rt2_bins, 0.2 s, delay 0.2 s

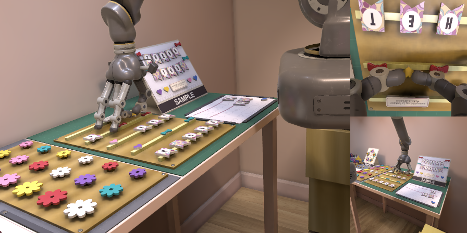R 576 -220 24, 1 2 -100, 34 94 3, 8, tips 0 -17 158, 30 104 172, 0 14 160, -30 102 172. Camera 151 700 321, 29 -91 -30, -96 -28 -9

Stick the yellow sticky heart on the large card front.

0 99 126 140 131 127 128 243 128 128 128 128 131 126 128 128 128 128 131 126
